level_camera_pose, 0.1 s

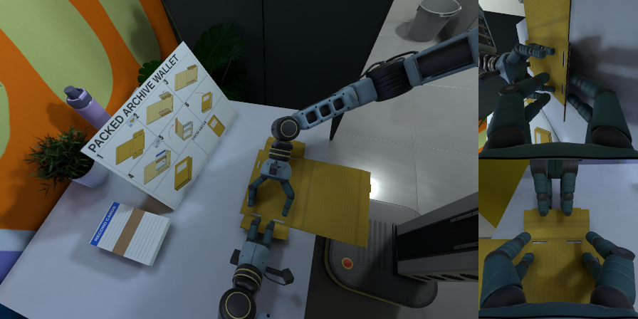R 7 615 186, -26 52 -81, -95 0 30, 80, tips 19 -48 131, 19 48 131, -19 48 131, -19 -48 131. L -11 600 117, 25 56 79, -17 83 -54, 26, tips 18 22 131, 19 -20 131, -19 -20 131, -19 22 131. Base. Camera 644, -11 87 48, 99 13 0
R502654296474552419405500530080t500500500i500500500m500500500r500500500 L497650279525556579483583446026t500500500i500500500m500500500r500500500 B500500500

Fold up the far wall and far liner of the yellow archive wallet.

R502653296474553419405500531080m500503500r500503501 L496652277525556579483583446027t500501500i500497500m500497500r500501500
